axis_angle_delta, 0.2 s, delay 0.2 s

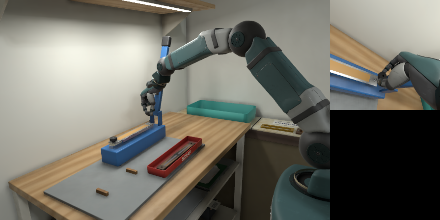R 720 -181 150, 0 0 -100, 96 -29 0, 10, tips 15 30 124, 15 65 125, 7 45 63. Base. Camera 100 649 435, 52 -81 -26, -85 -53 -4

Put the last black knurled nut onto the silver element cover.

position: 0.0 0.0 -0.7; rotation: -0.21 -0.94 0.25 0.1; gripper: 0.0; thumb: 0.1 1.4 -0.4; index: 0.2 -1.4 -0.4; middle: 0.0 0.0 0.1
base: 0.0 0.0 0.0
